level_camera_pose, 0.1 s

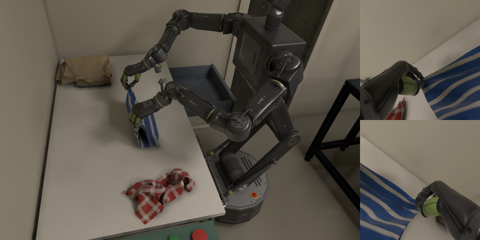R -204 813 1144, -27 96 -8, -93 -28 -24, 0, tips 18 46 121, 22 59 125, 5 57 125, -13 52 122, -28 54 109. L -134 812 879, -27 96 -8, 91 28 30, 0, tips 19 -51 120, 22 -62 127, 4 -48 121, -13 -51 122, -28 -53 110. Base. Camera 1759, 4 66 75, 100 -6 0
R449703536473596492407472476000t500500500i500500500m500500500r500500500l500500500 L467703470473596492591528530000t500500500i500500500m500500500r500500500l500500500 B500500500

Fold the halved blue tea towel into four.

R445707535472596492408471476000t504534478i498474488m500488494 L463707469472596492591529529000t503470479i498530486m500503498r500499500
